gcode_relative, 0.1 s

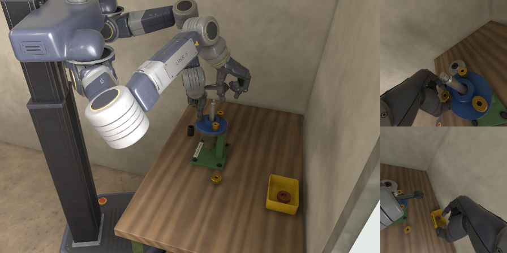R 464 -224 387, 0 0 -100, 95 31 0, 17, tips 14 24 125, 15 70 126, 7 43 74, -10 41 66, -22 40 60. L 415 -14 188, 0 0 -100, -27 -96 0, 16, tips 16 -24 124, 16 -68 125, 7 -43 69, -10 -40 61, -22 -40 55. Base. Camera 248 -970 821, 11 81 -58, 99 -12 2

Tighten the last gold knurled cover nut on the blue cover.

T1 G91 G1 X0.0 Y0.0 Z0.0 A0.0 B0.0 C0.0 S16.8
T2 G91 G1 X0.0 Y0.0 Z0.0 A0.0 B0.0 C0.0 S13.4
T2 M100 (thumb) -0.5 -3.7 0.1
T2 M100 (index) 0.3 3.2 0.0
T2 M100 (middle) 0.0 -0.2 1.5
T2 M100 (ring) 0.3 0.4 3.9
T2 M100 (little) -0.7 0.8 1.2
